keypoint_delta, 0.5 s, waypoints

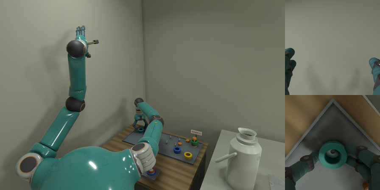R -48 724 1248, 0 100 0, 97 0 24, 43, tips 0 -31 146, 12 29 147, -12 29 147. L -308 26 979, -13 -8 99, 11 99 9, 126, tips 0 75 145, 12 -74 147, -12 -74 147. Base. Camera 756, -2 33 94, 100 5 0

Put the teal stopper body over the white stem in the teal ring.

R497488491517500504484500496t500519495i500486496m500485497 B500500500
